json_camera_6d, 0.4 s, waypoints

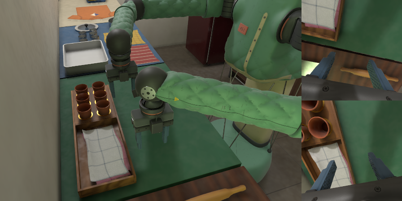R -107 -33 908, 0 79 61, 95 -19 24, 70. L 4 124 706, 0 80 61, 95 -19 25, 70. Base. Camera 709, 0 -79 -61
{"right": {"position": [-0.107, -0.033, 0.908], "rotation": [-0.304, -0.582, 0.754, 0.953, -0.187, 0.240], "gripper": 0.070}, "left": {"position": [0.004, 0.124, 0.706], "rotation": [-0.308, -0.576, 0.757, 0.951, -0.186, 0.246], "gripper": 0.070}, "base": [0.000, 0.000, 0.000]}

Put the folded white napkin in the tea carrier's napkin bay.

{"done": true}
